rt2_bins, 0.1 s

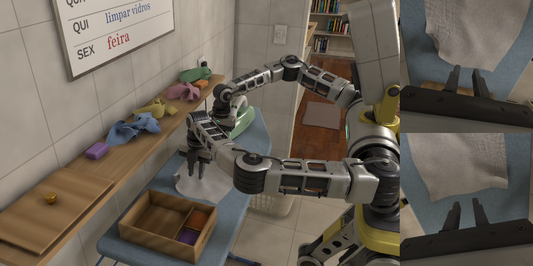R 547 -120 967, 6 11 -99, 100 -6 5, 26. L 561 91 967, 6 0 -100, -99 10 -6, 26. Base. Camera 236 941 1653, 30 -81 -50, -94 -33 -2

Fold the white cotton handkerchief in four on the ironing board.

0 128 129 126 130 129 128 125 129 128 126 130 129 128 124 128 128 128
